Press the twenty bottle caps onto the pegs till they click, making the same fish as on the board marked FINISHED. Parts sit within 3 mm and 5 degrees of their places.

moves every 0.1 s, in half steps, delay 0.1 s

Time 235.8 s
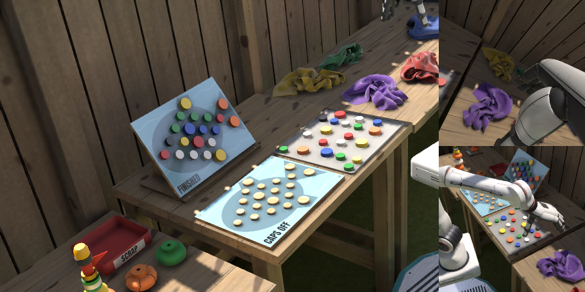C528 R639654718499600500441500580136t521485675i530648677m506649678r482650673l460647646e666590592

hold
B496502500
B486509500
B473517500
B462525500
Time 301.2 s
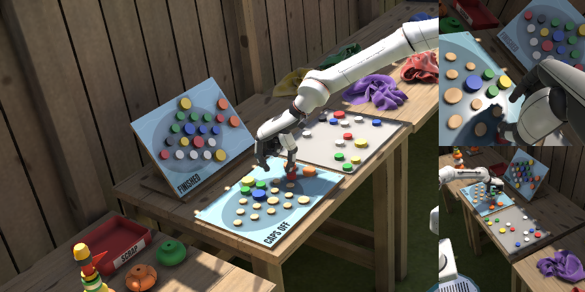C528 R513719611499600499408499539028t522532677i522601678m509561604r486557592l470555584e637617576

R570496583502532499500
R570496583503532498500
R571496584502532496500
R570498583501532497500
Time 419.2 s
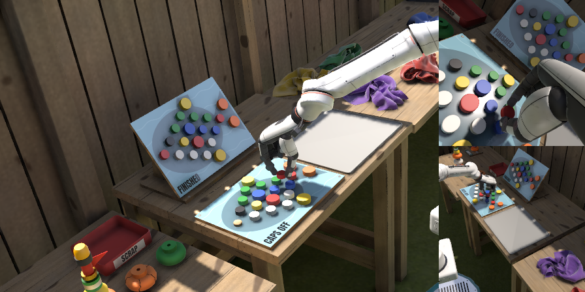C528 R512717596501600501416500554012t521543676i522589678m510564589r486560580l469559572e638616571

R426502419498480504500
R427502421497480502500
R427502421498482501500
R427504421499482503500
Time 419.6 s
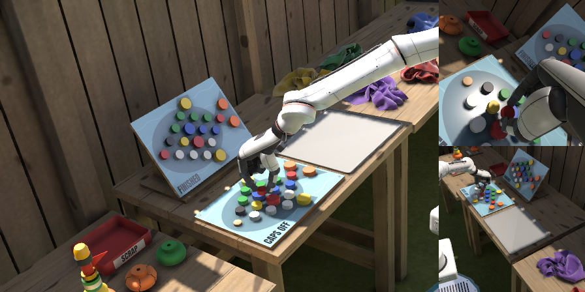C528 R496717578501600501409500541012t521543676i522589678m510564589r486560580l469559572e626621568

R430506422498482504500
R443506437498484504500
R457506454499488503500
R477502477
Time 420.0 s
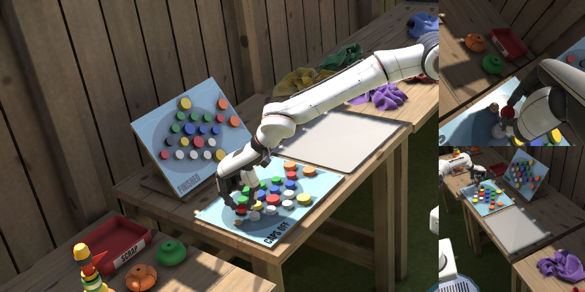C528 R481719562501600501404501529012t521543676i522589678m510564589r486560580l469559572e614629564

hold
R502498503497500502500
hold
hold
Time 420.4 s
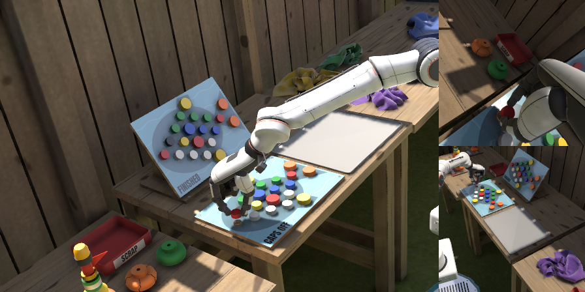C528 R478719559500600501404500527012t521543676i522589678m510564589r486560580l469559572e612631563

R502514499
R502530499
R502538499
R503528501
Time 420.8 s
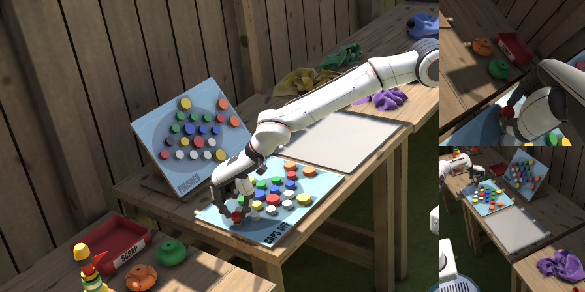C528 R478724559500600500404500527012t521543676i522589678m510564589r486560580l469559572e610632563

R503514501
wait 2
R503500501t501509498i501492498
R503498501t500503499i500497499
Rt500499500i500501500
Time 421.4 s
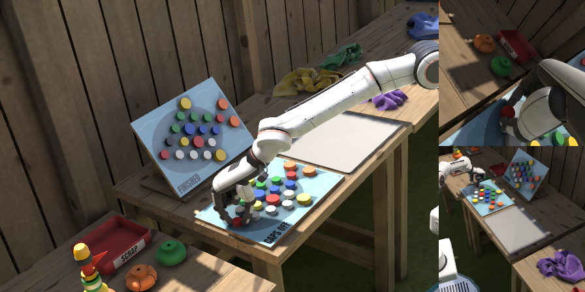C528 R478727559500600500404500527013t521543676i522590678m510564589r486560580l469559572e610632563

Rt500499500i500501500
Rt500498500i500502500
R503494501t500498500i500502500
R503478501t500496500i500504500
R503464501501500502500i500503500m500500503r500499502l500499502
R503464501500506507500m500499508r500499505l501497504
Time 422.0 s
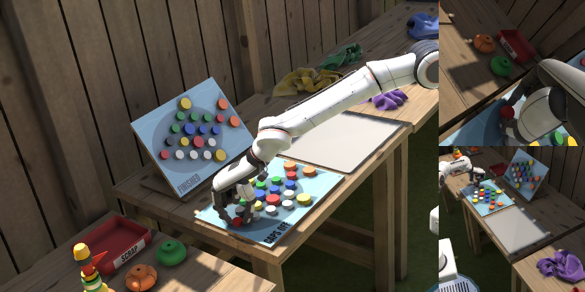C528 R478724559500600500404500527018t521539676i522594678m510564589r486560580l469559573e611631563

R504474499500512514500i499501500m499497511r500499505l501497508
R507476500502516518500t500499500i499501500m499497507r500498509l500499505
R507472500502520521500m500498506l500499503
R509470499503520522500m500500503r500499507l501500502
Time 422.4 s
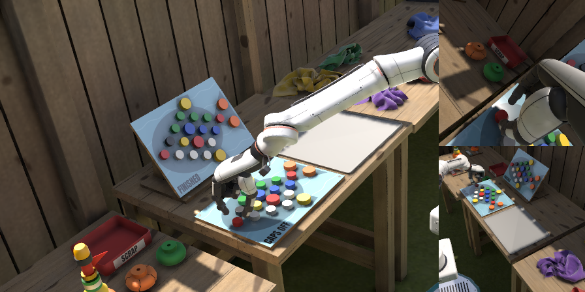C528 R478718559489599501407490536019t521537676i521596678m509560600r486558588l469557579e617627562

R509474499503518522500m500500503r500500503l501500502
R509478499501516519500m500501503r500500503l501500502
R507486500500512514500l500500502
R506492501500508507500l500500502
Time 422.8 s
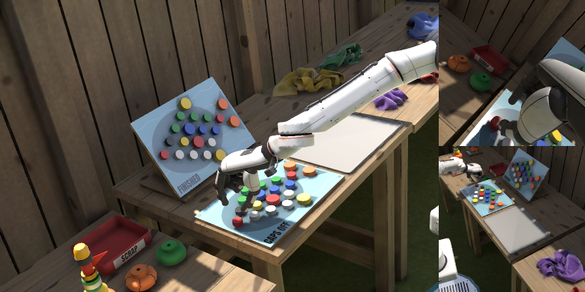C528 R479714559476597504414477546020t521537676i521596678m509560603r486557593l470556581e621624560

R503496501501504502500m499501502l500500502
hold
Rl501499501
Rt501500500i500501500
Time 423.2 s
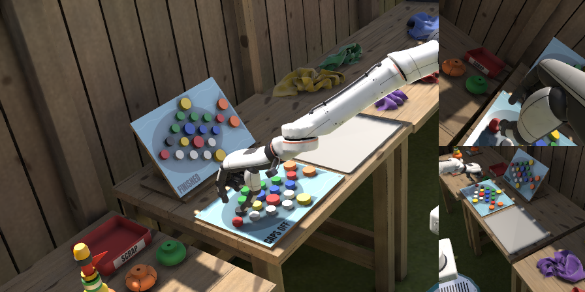C528 R479713559473596506417474549020t521537676i521596678m509561605r486557594l470556584e622624560

Rt521507501i500516501m500502505r500500502
Rt556535489i499553495m498516546r499500524l501497507
Rt571562467i510586476m496577573r494538568l495510540
Rt551582445i515584463m495640542r486611565l482559563
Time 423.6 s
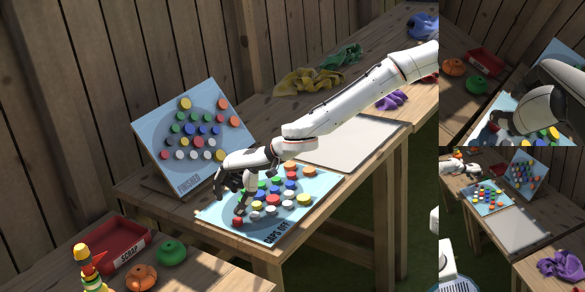C528 R479713559473596506417474549022t561555674i521631678m508566634r486555609l471553589e622624560

Rt504582437i513552467m500639492r490638524l467607536
Rt485552458i508521482r495611475l475602501
Rt486520485i503505495m502516488r502538480l493563476
Rt495499504i498491510m500491508r501507494l502514490
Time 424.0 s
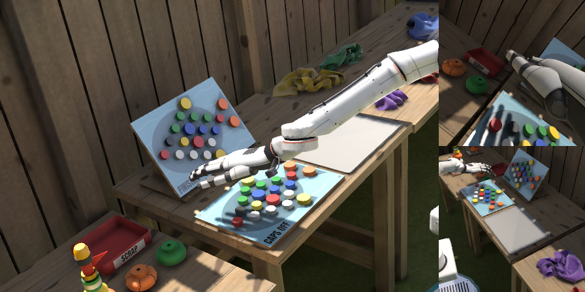C528 R479713559473596505417474549041t585645606i537701641m506714649r475699644l441666630e622624560

Rt496479515i488449535m499436530r501471519l503495503
Rt484460519i486402540m500375503r505401517l509443521
Rt467443510i491390524m503368452r509366469l521398493
Rt455438496i499417503m504417430r509395431l522401454
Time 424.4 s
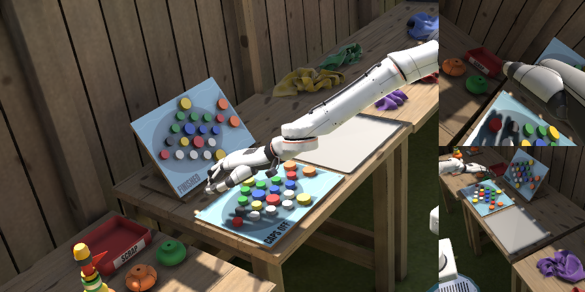C528 R479713559473596505417474549000t573617625i523631681m505613673r479630670l449634645e622624560

Rt465456489i503459494m503474452r505458433l509443444
Rt479477490i502485496l506487463
Rt492493496m500499494r500501491l505500490
R503504501t497497498i500497499m500500495r500500497l502501494
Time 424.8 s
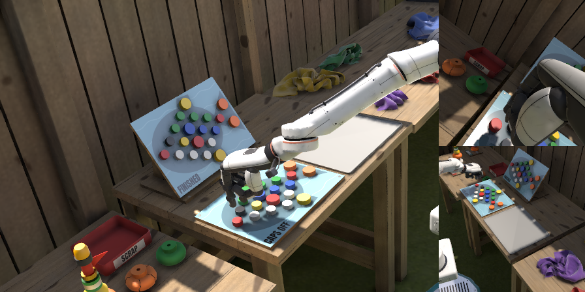C528 R479713559473596506417474549000t532565615i525569677m509562610r486557596l467554590e622624560

R503534501i500497499l502501495
R500566500
R500580500i500499500
R503572501
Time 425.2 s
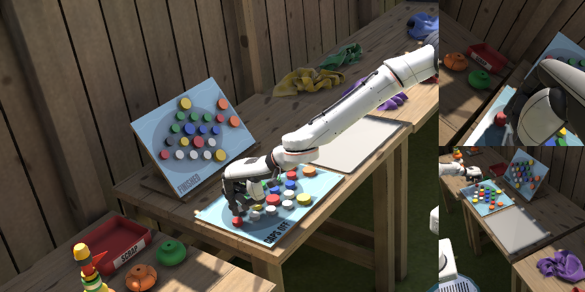C528 R479722559474596506417474549000t530563614i525566676m509562606r486557594l469555585e619626559

R504542499i500501501
R506536501i499504501
R504510502
R504482509i499504501
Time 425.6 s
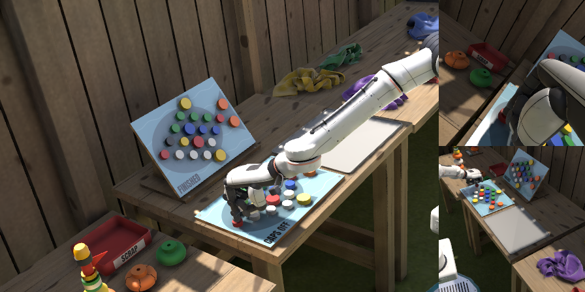C528 R479725559472596506417473549000t530562614i525566676m509562606r486557594l469555585e617627559

R509472542501504497500
R515472572500508500500
R515494565498508501500i500503501
R509512538
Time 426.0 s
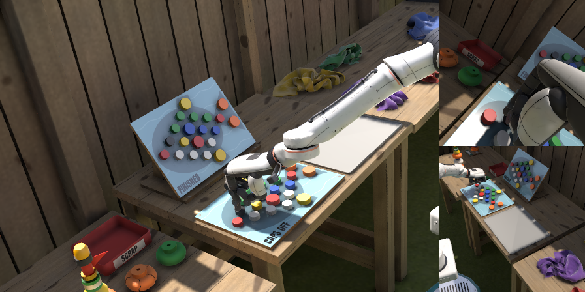C528 R481721570473596506419474553000t530562614i525566676m509562606r486557594l469555585e621625563

R505538514i500502501
R502552503
R504540499i499502501
R504536499i499504501
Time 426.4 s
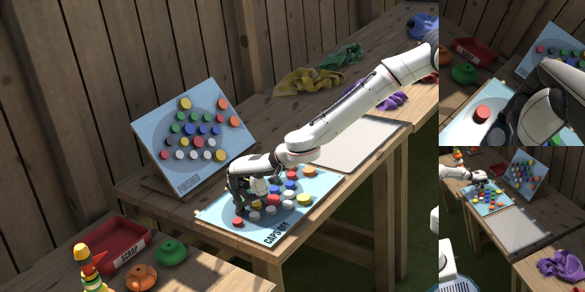C528 R481725572471596507420472553000t530562614i525565676m509562606r486557594l469555585e619625563

R503510501
R508480497i499504501
R535472476501496497500
R559474455500492500500
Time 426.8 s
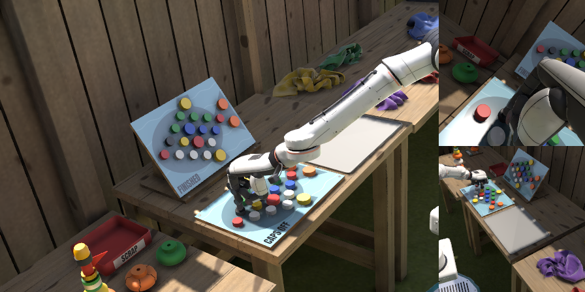C528 R482723571473596507419473553000t530562614i525566676m509562606r486557594l469555585e620625563

R553494457i499503501
R531512474
R512538489i500502501
R506554498
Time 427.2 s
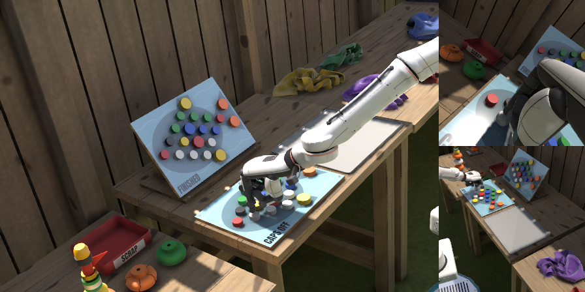C528 R491723564472596506418473550000t530562614i525567676m509562606r486557594l469555585e628621561

R503540501499500498500
R504536499
R503510501i500502501
R509482503
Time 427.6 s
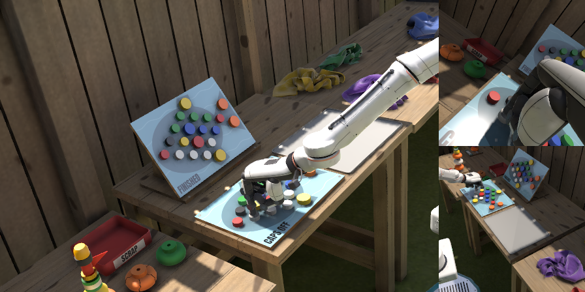C528 R491725564471596506418472550000t530562614i525568677m509562606r486557594l469555585e627621561

R539472515501502497500i499501500
R568474526500504500500i499501500
R564494524i500501500
R538512513
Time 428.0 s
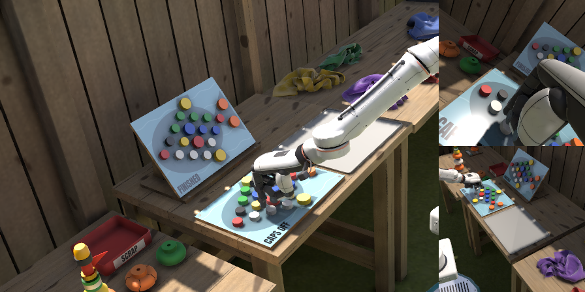C528 R500721567472596507419473552000t530562614i525566676m509562606r486557594l469555585e635617562

R515538504
R504554502i499502501
R503540501
R504534499i499503501
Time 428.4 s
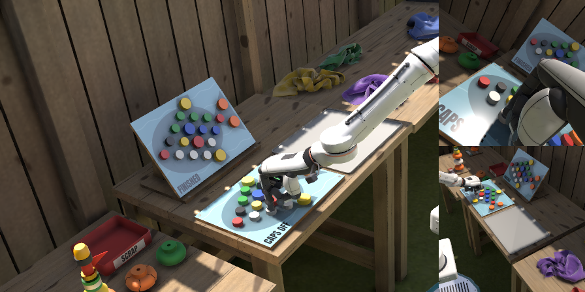C528 R503725568471595507419472552000t530562614i525565676m509562606r486557594l469555585e636617563

R504508502i499504501
R497482507i499504501
R471474529501504497500i500502501
R446474549500506500500
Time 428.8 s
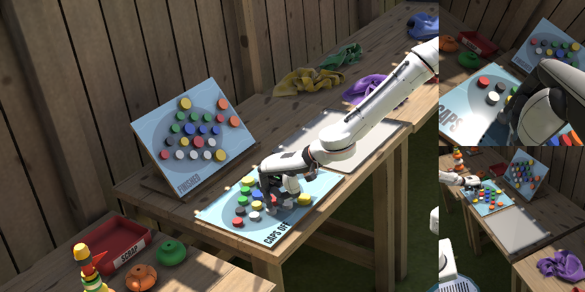C528 R501722570473596507419473552000t530562614i524569677m509562606r486557594l469555585e636617563

R454496543i500499500
R472512526498502501500
R490534509
R498550501
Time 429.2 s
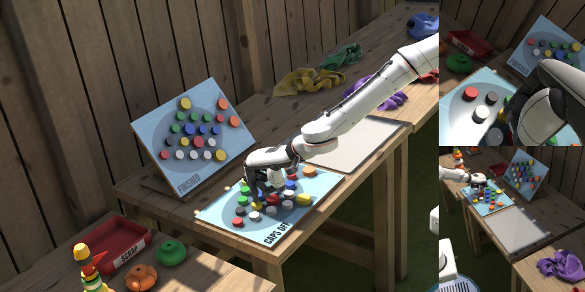C528 R493725576474596507420474554000t530562614i524568677m509562606r486557594l469555585e629620565

R504542499
R506536498
R504508499i500502501
R498482504
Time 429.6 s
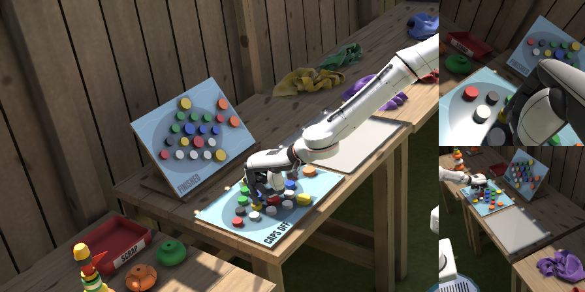C528 R493725576472596507421472554000t530562614i524568677m509562606r486557594l469555585e628620565

R470472527501504497500
R448474547500506500500
R454496543i500501500
R474512525
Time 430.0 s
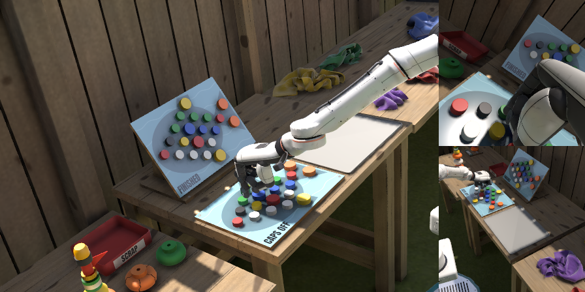C528 R485722584474596508421475557000t530562614i525567676m509562605r486557594l469555585e623623566

R490534509
R499552503
R504540499i499502501
Ri499503501
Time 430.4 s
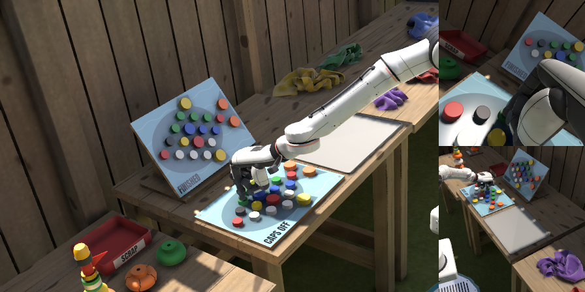C528 R483725585472596508422472556000t530562614i525564676m509562605r486557594l469555585e620624567

R504540499i499503501
Ri499505502
R504536499i499504501
R504510499i499505502
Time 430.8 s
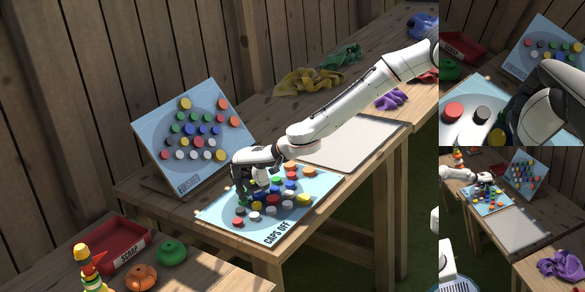C528 R483725585471595508422472556000t530562614i525565676m509562605r486557594l469555585e621624567

R504480507499502496500
R511472541501506497500i499506502
R515474572500510500500i500501500
R515496565i500499500
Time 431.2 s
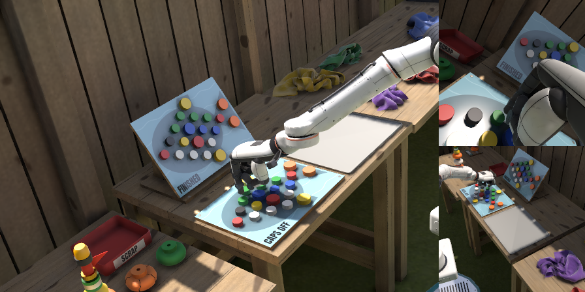C528 R485721593474596509424474559000t530562614i524571678m509562605r486557594l469555585e623623569

R510514537i500498499
R505536514i500499500
R502552503i500499500
R503542498i500498499
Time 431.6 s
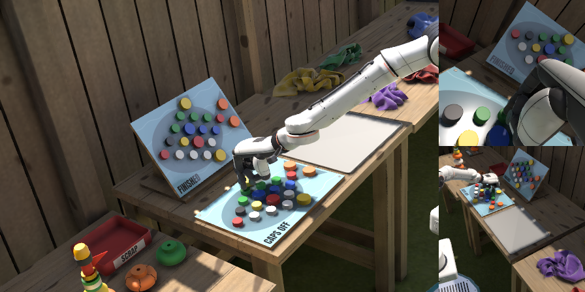C528 R485725598472596509425472560000t530562614i525566676m509562605r486557594l469555585e622624570

R505536497i500502501
R503508498i500503501
R506480506498502494500
R510472539498506497500
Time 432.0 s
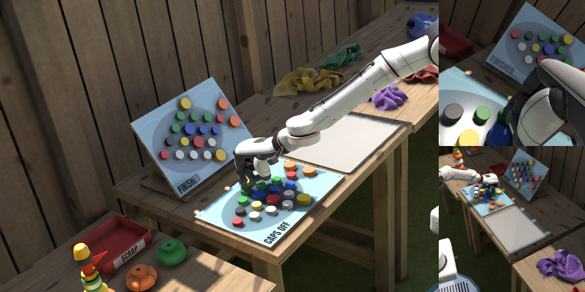C528 R486725598473596510425473560000t530562614i525567677m509562605r486557594l469555585e622624570

R514472570500510500500
R515494565i499501500
R509512535
R505536514
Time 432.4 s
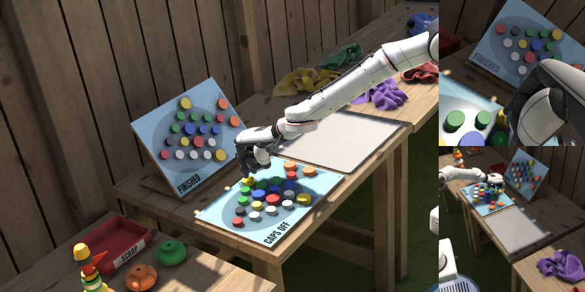C528 R488722610475596510427474564000t530562614i525565676m509562605r486557594l469555585e623623573

R502552503
R504542499
R504536499i499503501
R503508501i499503501
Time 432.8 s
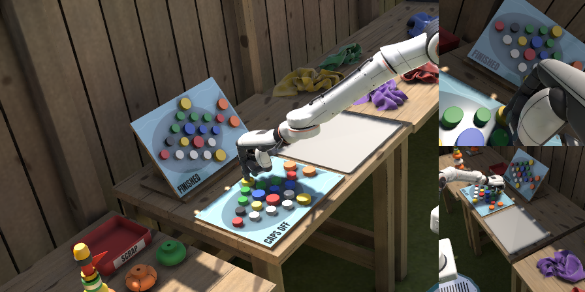C528 R488725610473596511428472564000t530562614i525565676m509562605r486557594l469555585e622624574

R509482496i499504501
R534474475501498497500i499504501
R558474454500496500500
R553494457i500503501
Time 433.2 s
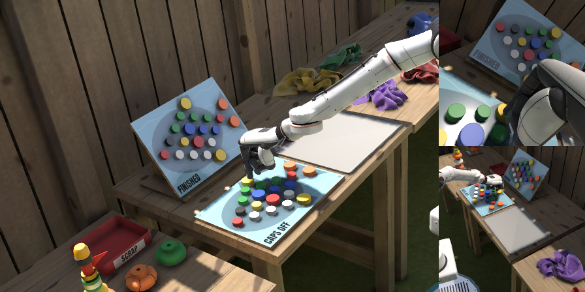C528 R494721605474596510427473563000t530562614i525565676m509562605r486557594l469555585e629620572

R531512474
R512540489
R505554497i499502501
R502540499i499502501
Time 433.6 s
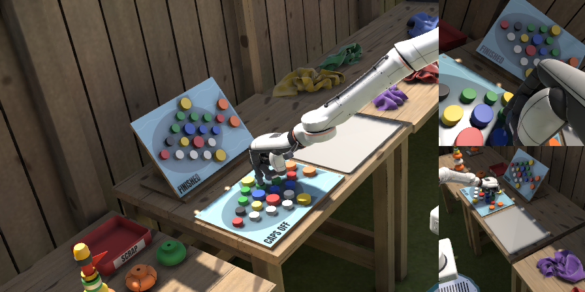C528 R498725602473596511427473563000t530562614i525565676m509562605r486557594l469555585e630619571

R503536498498498497500
R504510499i499504501
R501482494i499504501
R494472463501494497500i499504501
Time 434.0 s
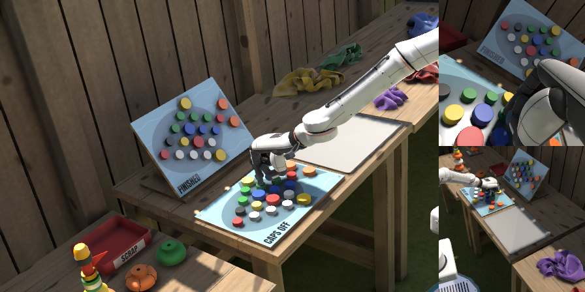C528 R498725602474596510426473562000t530562614i525566676m509562605r486557594l469555585e631619571

R489472430500490500500i499504501
R491490436500492500500i500503501
R495510465
R500538486i500502501
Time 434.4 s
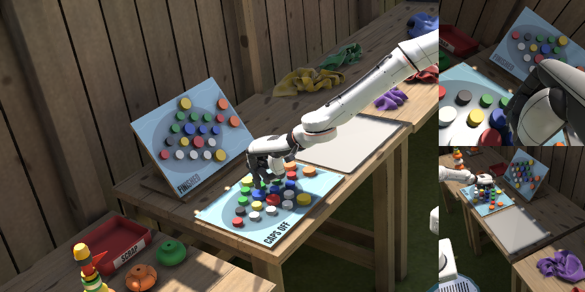C528 R496721590474596509423474558000t530562614i525566676m509562605r486557594l469555585e632618568

R501554494
R503542501
R503536498i499503501
R503510501i499503501
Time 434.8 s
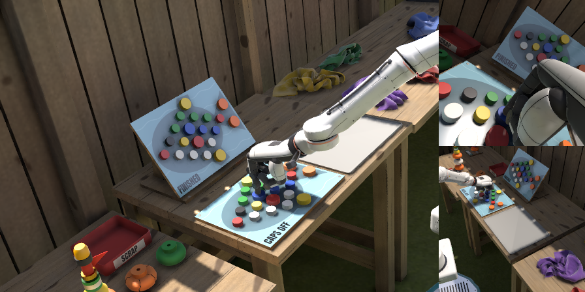C528 R496724589472595509424472558000t530562614i525566676m509562605r486557594l469555585e630619568

R508482497
R530474477499498498500
R556474455500494500500
R554494459i500499500
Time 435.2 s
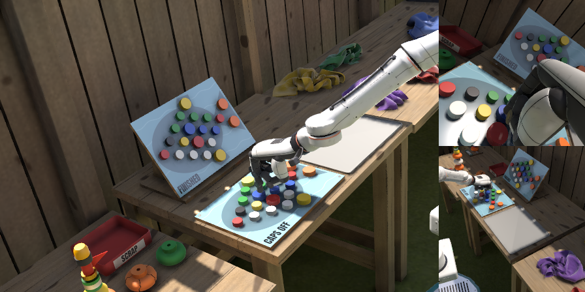C528 R500722585473596508422473557000t530562614i524569677m509562605r486557594l469555585e634618567

R532512476
R513540491
R504554499
R503542501i500499500
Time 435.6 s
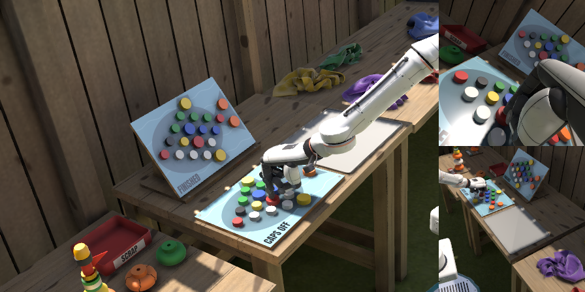C528 R505724581472596509422472556000t530562614i525567676m509562605r486557594l469555585e638616566

R504536499
R504510499i500501500
R508480497498498494500i500502501
R532472476498496497500
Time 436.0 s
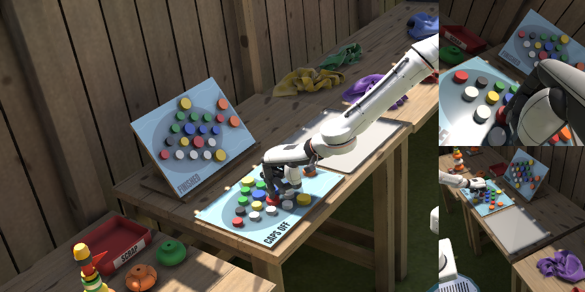C528 R506724580473596508422473556000t530562614i525567676m509562605r486557594l469555585e638616566

R557476456500494500500
R552498460500494500500i499501500
R531514474
R512538489
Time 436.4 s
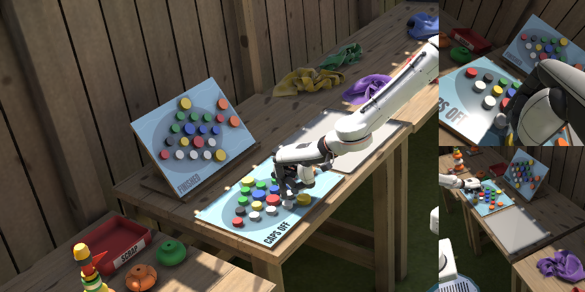C528 R515722573473596507420473553000t530562614i525566676m509562605r486557594l469555585e647613565

R506554498i500502501
R503540501
R504540499i500503501
Ri499504501
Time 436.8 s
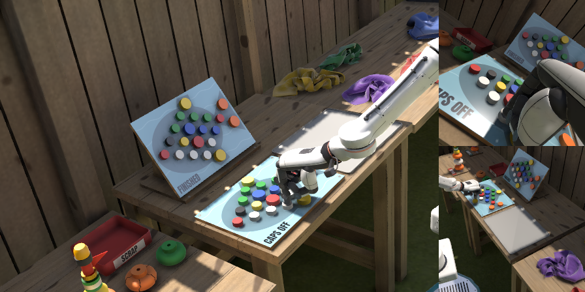C528 R516725572471596507420472553000t530562614i525565676m509562605r486557594l469555585e646613565

Ri499504501
R503536501i499505502
R503510501
R508482504499500496500i499505502
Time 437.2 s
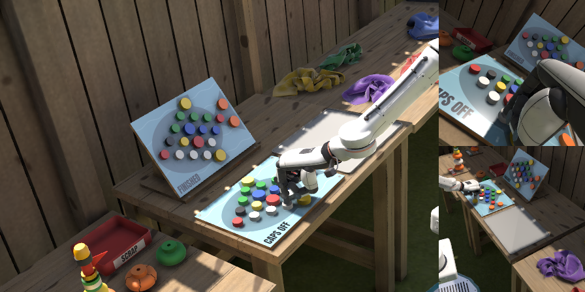C528 R516725572472596507420472553000t530562614i525567676m509562605r486557594l469555585e646613565

R537472516501502497500i500503501
R568474526500504500500i500499500
R564494524i500497499
R536512514
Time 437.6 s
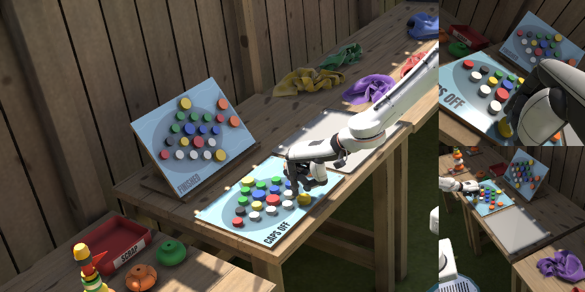C528 R525721575473596508421473555000t530562614i524569677m509562605r486557594l469555585e655612566

R513538505
R506554501
R503542501
R506536498499500496500
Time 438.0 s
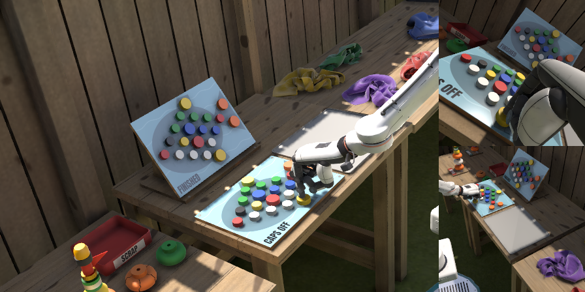C528 R527724577471595508421472555000t530562614i525567677m509562605r486557594l469555585e657611566

R504510499
R499482506
R470474530499504496500
R446478549500508500500i500499500
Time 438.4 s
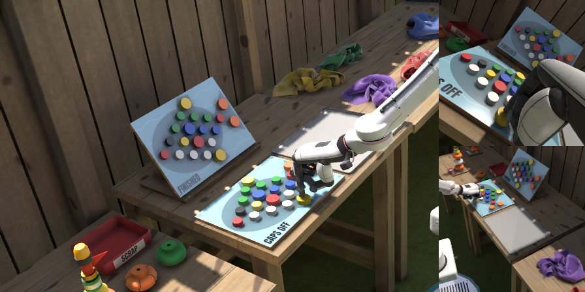C528 R527723577473596508421474555000t530562614i524568677m509562605r486557594l469555585e658611566

R451500542
R474512525
R492532510
R499548503
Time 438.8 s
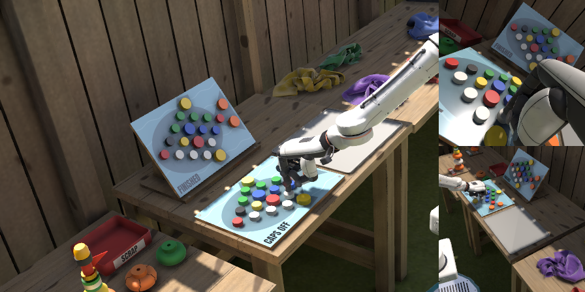C528 R518725585474596508422474558000t530562614i525566676m509562605r486557594l469555585e648613567

R502540499
R505536497
R503508498i499503501
R498480504i499504501
